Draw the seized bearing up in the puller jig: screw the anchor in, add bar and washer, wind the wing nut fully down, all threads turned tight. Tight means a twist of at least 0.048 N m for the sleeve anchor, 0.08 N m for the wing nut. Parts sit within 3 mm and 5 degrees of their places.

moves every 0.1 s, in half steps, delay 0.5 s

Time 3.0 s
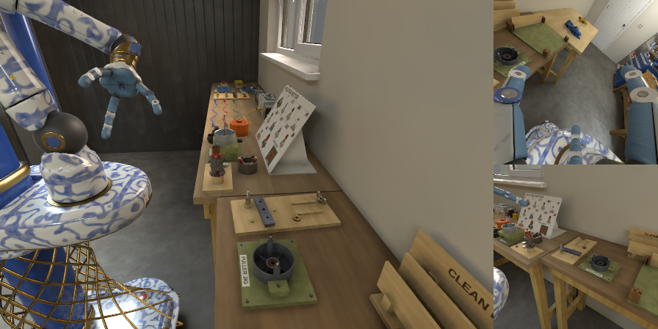C528 R429539379521545413403495474142t500418647i571541647m429541647e354478390

hold
B503496500
B511487500
B521476500
B530466501
B536459501
B538457501
B535459500
B529466500
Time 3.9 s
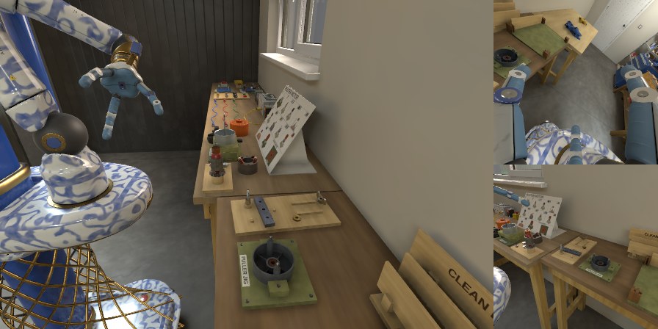C528 R433539375521545413403495474142t500418647i571541647m429541647e359478385

B520476500
B510489500
hold
hold
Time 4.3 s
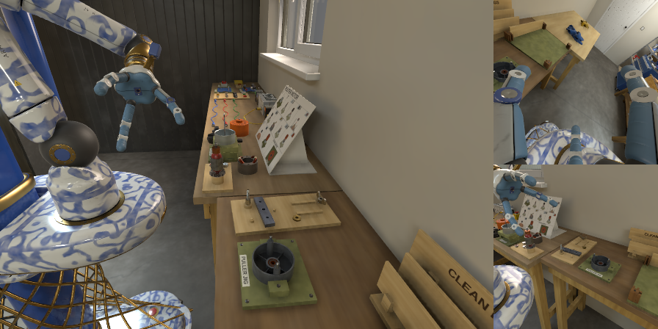C528 R450539358521545413404495474142t500418647i571541647m429541647e375478369

hold
hold
hold
R511510513504500498500t500501500i499499500m501499500
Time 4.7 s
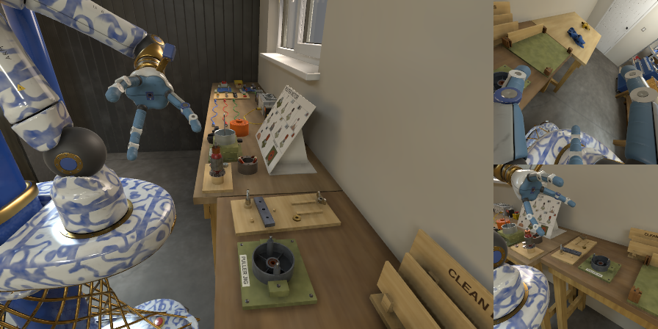C528 R456539352521545413404495474142t500418647i571541647m429541647e381478363

R523520527513500495500t500507500i494497500m506497500
R539536545525502491500t500512500i490494500m510494500
R548548556536504486500t500511500i490495500m510495500
R556556562546506481500t500509499i491495499m509495499
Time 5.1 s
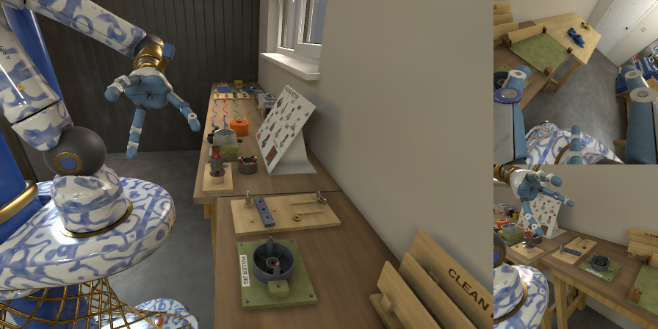C528 R455539352521545413404495474142t500418647i571541647m429541647e380478363

R559560567557508478500t500506500i491495500m509495500
R559564567565510479500t500505500i491494500m509494500
R557568565569512479500t500505500i490494500m510494500
R557572565571514479500t500507500i490494500m510494500
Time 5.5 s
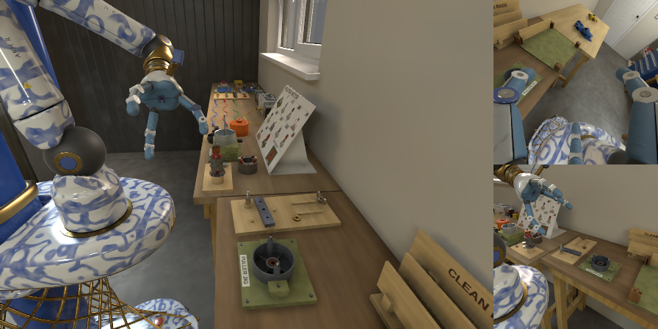C528 R463546361523557421403505476126t500429647i561535647m439535647e389476366

R555574564572516482500t500508500i490494500m510494500
R554576562570516487500t500508500i490494500m510494500
R552578558568516489500t500508500i490494500m510494500
R550580556559514492500t500508500i489494500m511494500
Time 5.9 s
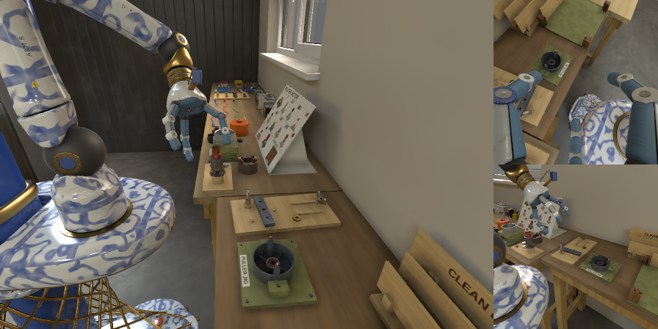C528 R475560375528581448404527492104t500437647i550529647m450529647e395474367

R545578551551512495500t500509500i489494500m511494500
R536566540539508496500t500511500i489494500m511494500
R525550527525506497500t500512500i489494500m511494500
R511526513512504497500t500512500i489494500m511494500
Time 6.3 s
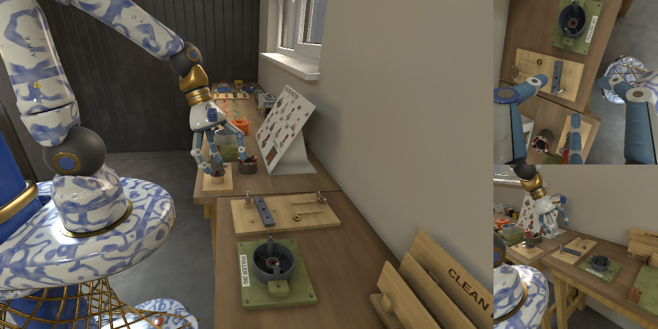C528 R487577389532594488408534520079t500446647i538522647m461522647e403474368

R504508504t500512500i495497500m505497500
Rt500513500i495497500m505497500
R500500500t500513500
Rt500503499i494496498m506496498
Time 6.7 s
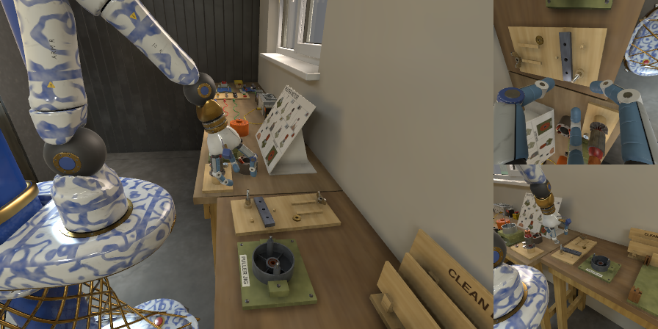C528 R495591398535593511411529535051t500459647i526515647m474515647e418475371

Rt500509496i485491493m515491493
R502502500500500502500t500502499i498499499m502499499
R512508503497500510500t500508498i494496497m506496497
R520512504492500519500t500498502i507504503m493504503
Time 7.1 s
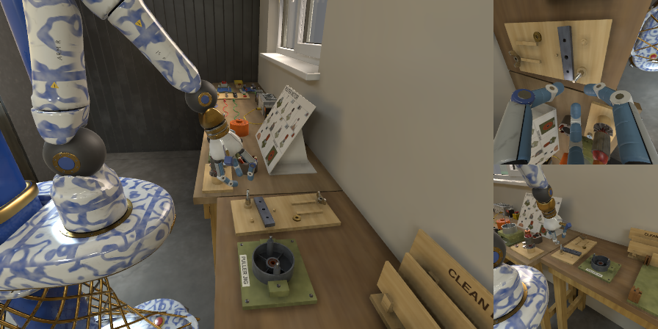C528 R495592399535593513411529536030t500475647i519511647m481511647e420475371

R524516505489500527500i506504503m494504503
R522516504489500529500t500498502
R520520504489502531500i503502501m497502501
R514524503489502529500
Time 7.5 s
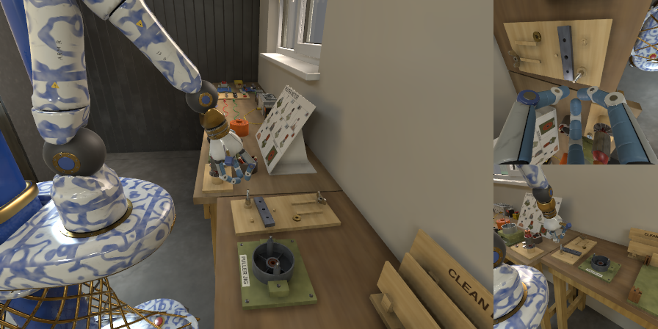C528 R496593399533594512411527536014t500481645i511506644m489506644e422475371

R510530503491500523500
R504532500494500515500
R502528500
R500520500
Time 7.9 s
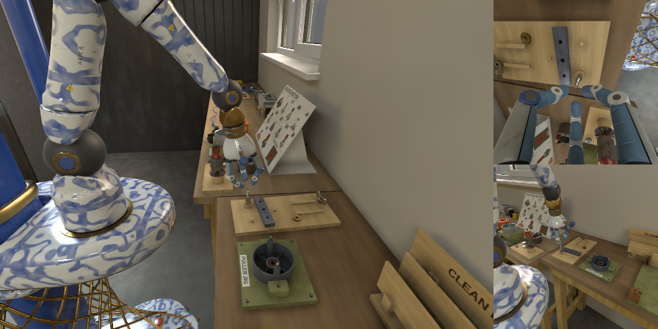C528 R500597400513599504407510535024t500480647i517510647m483510647e436479375

hold
R500502500500500500500
R500500500
hold
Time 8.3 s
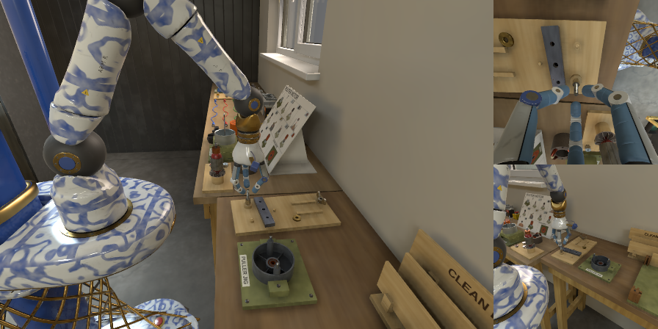C528 R501604400500600500406500535024t500480647i517510646m483510646e446484377

Rt500504500i497498500m503498500
R500500498t500505500i496498500m504498500
R498500496t500505500i496498500m504498500
Rt500505500i496497500m504497500
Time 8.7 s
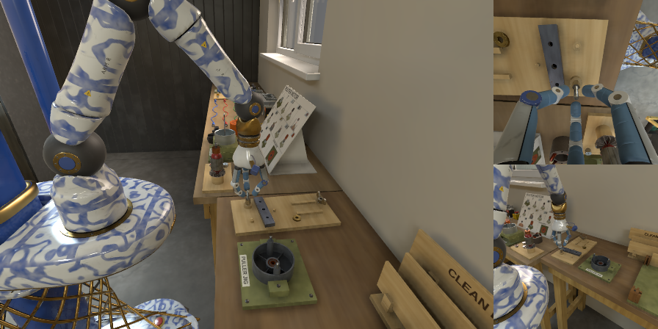C528 R501605400500600500406500535024t500480647i517510646m483510646e446484378

Rt500505500i496497500m504497500
Rt500505500i496497500m504497500
Rt500505500i495498500m505498500
Rt500505500i495498500m505498500
Rt500501499i499499499m502499499
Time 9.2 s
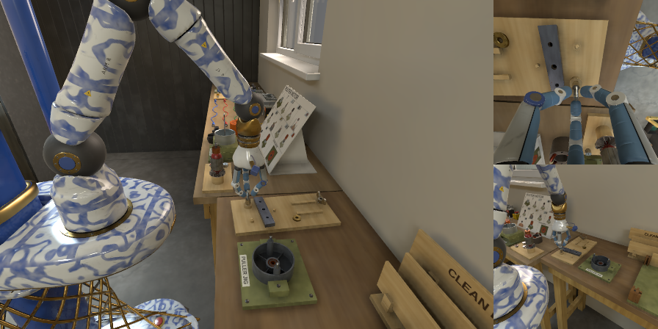C528 R501605399500600500406500535015t500485647i514508647m486508647e446484377

R500494500t500504497i495497496m505496496
R500480500t500507496i491494494m509494494
R500460496t500508496i490494494m510494494
R504438484500502500500
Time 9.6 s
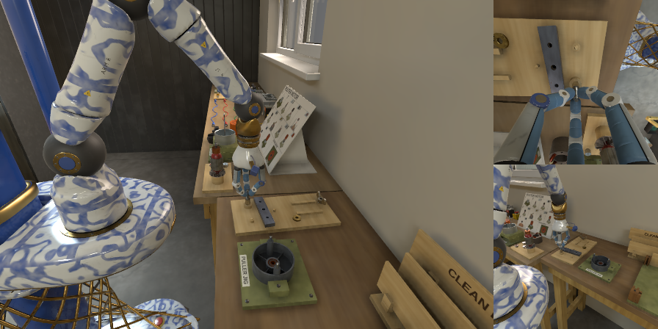C528 R501605399500600500406500535005t500491647i510506647m490506647e446484377

R510426465500504500500
R515432437500508500500
R521450414500512500500m510495495
R525470400500514502500
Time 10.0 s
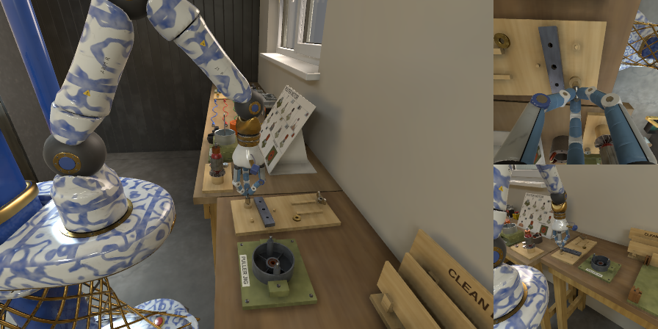C528 R501602399500600500406500535003t500492646i509505646m491505646e444483376

R528484394500516502500
R528494392500516500500
R528504392500514500500
R528512394500514500500
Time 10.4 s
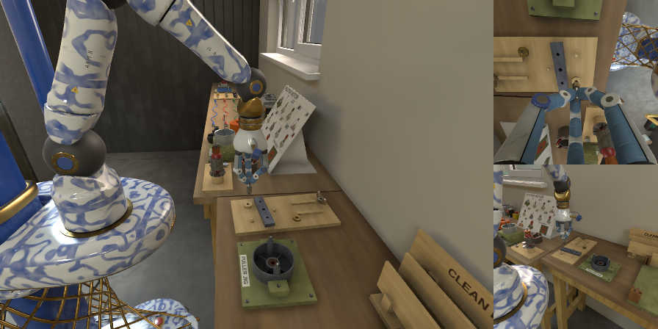C528 R503588390501600500408501539003t500492646i509505646m491505646e436479371

R527524400498512500500
R521542416498510500500
R517552435498508500500
R510550465
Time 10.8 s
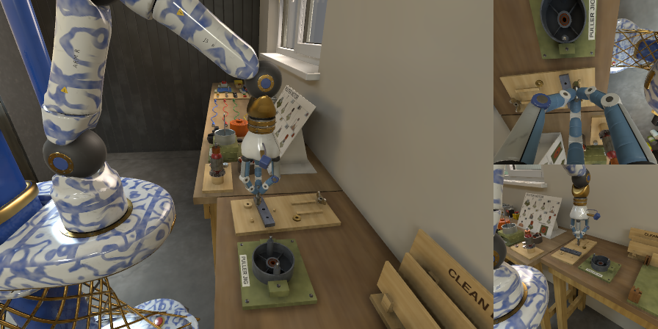C528 R509585367500600501413500549003t500492646i509505646m491505647e439480365

R503538488
R500520500
hold
R500500500500500498500
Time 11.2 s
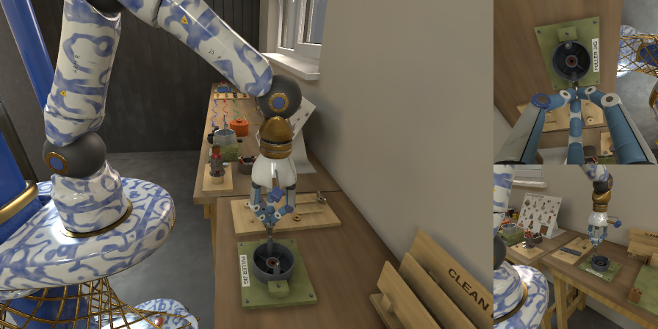C528 R513592347499600501417499556003t500492646i509505646m491505647e447484359

hold
hold
hold
R500502496
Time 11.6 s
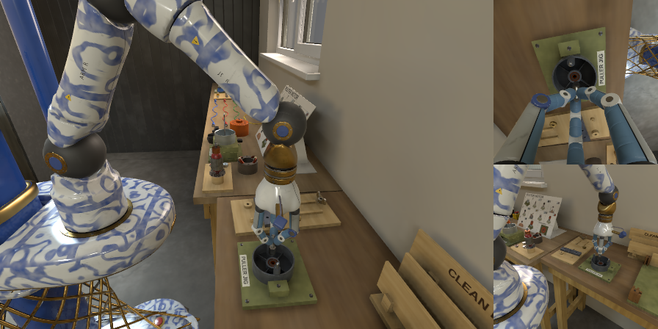C528 R514599344499600500418500557003t500492646i509505646m491505647e450486358

R501504490502500500500
R503504488
R503506490502500500500i490496495m510496494
R500508496
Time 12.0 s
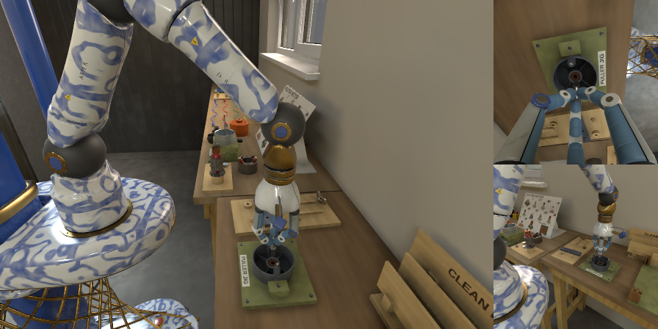C528 R514599344500600500418500557003t500492646i509505646m491505647e450486358

R500510498
R500510500
R500510500
R500510500
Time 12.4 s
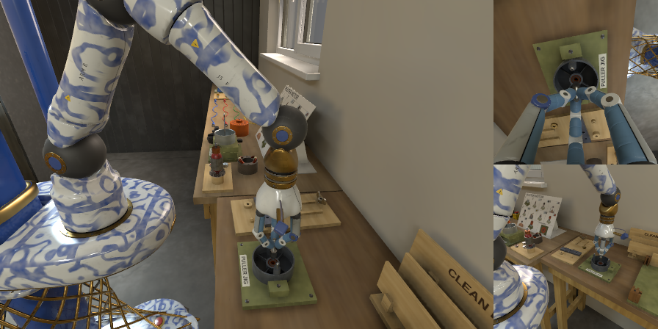C528 R515600342500600501418499557003t500492646i509505646m491505647e451487357

R500510500
hold
R500498500
hold
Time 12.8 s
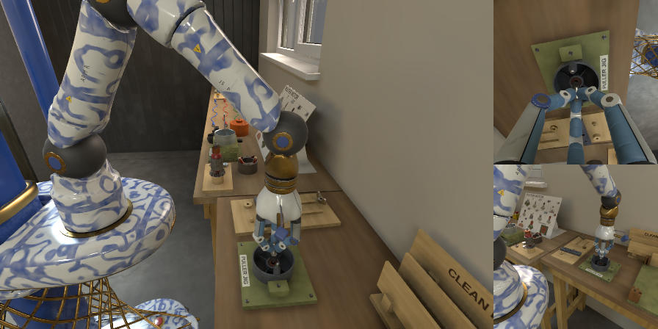C528 R515602342500600502418499557003t500492646i509505646m491505646e452488357

hold
hold
hold
hold
R500500502498546500500
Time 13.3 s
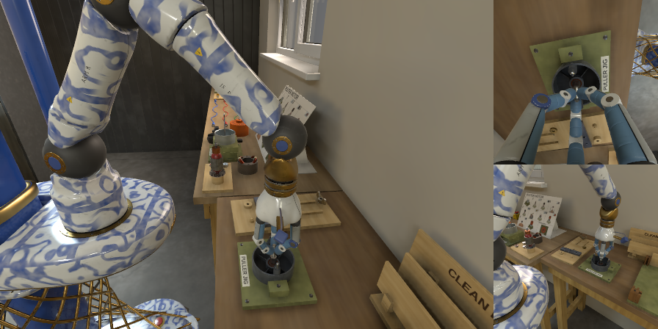C528 R515603342500600501418499557003t500492646i509505646m492505646e453488356

R500500502498592500500
R500500502498612502500
R500500502500614502500t500506497m508494495
R500500502500616500500
R500500502500616500500e506504533
R502500502500616500500i488498494m507494495
R502500504500614502500
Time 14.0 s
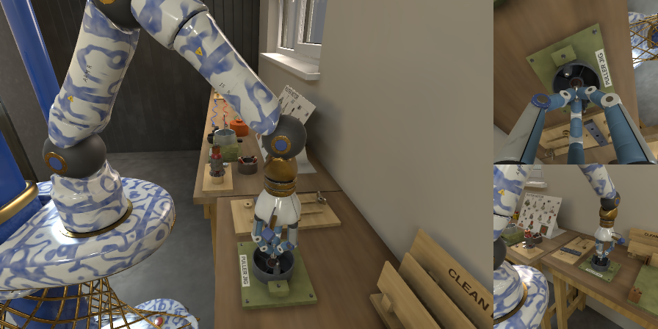C528 R515603342500600500449500586003t500492646i510504646m492506646e453488360

R502500504500614502500
R502500504500614500500
R502500504500614500500e508506533
R502500502502616500500
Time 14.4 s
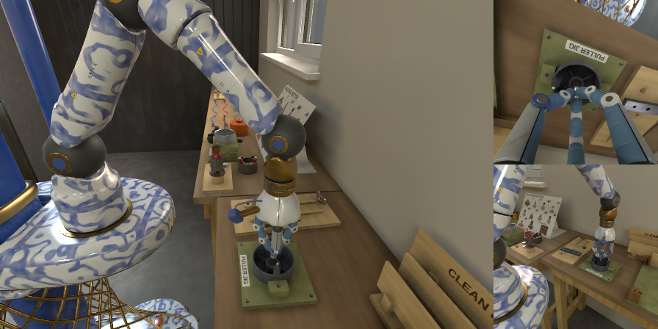C528 R514604342500600500530500595003t500491646i510504646m493505646e455489366

R502500502502616500500i490498495m508494495
R502500502500614500500
R502500502500614502500e512516540
R502500502500616502500
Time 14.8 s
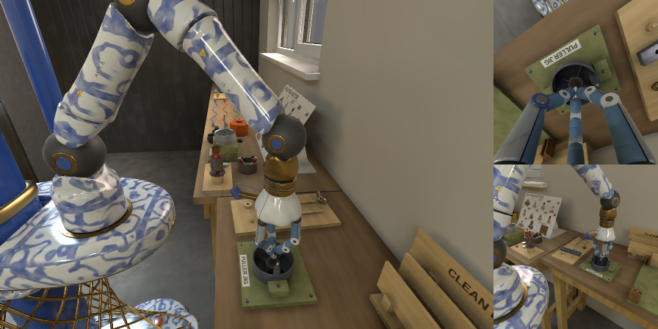C528 R514603342500600500591500542003t500491647i509504646m492505646e456490372

R502500502500616502500
R502500502500614500500
R502500502500614500500
R500500502502614502500e514524538
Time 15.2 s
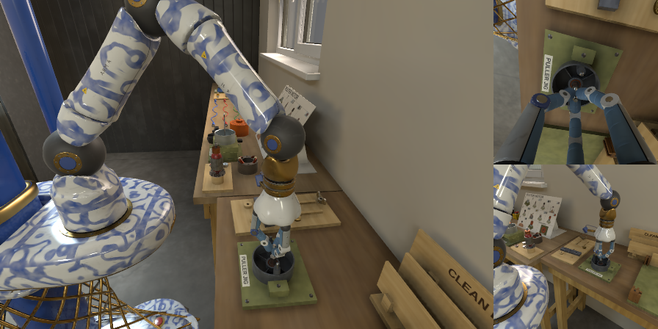C528 R514604342500600500592500461003t500491647i508504646m491504646e458492379

R500500502502614502500i492496496
R500500502500616502500
R500500502500616502500
R500502502500614502500e514532538
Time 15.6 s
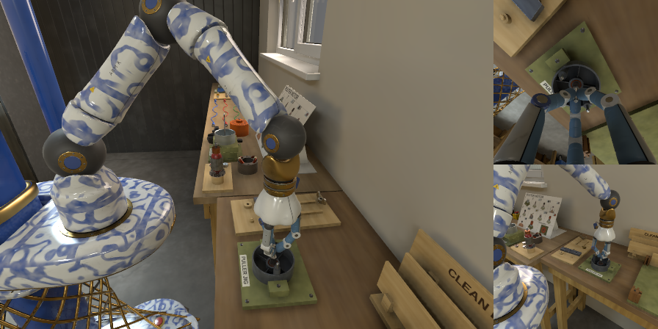C528 R514603342500600500532500405003t500492646i508505646m490505646e460495386

R500502502500614502500i490496495m509493495
R500500504500608502500
R500500504502570500500
R500502504502526500500
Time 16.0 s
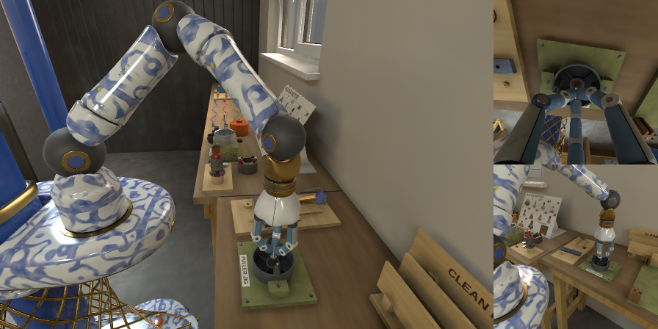C528 R514603342500600500451500413003t500492646i509505646m491505646e463501393

hold
hold
R500500500500500500500
hold
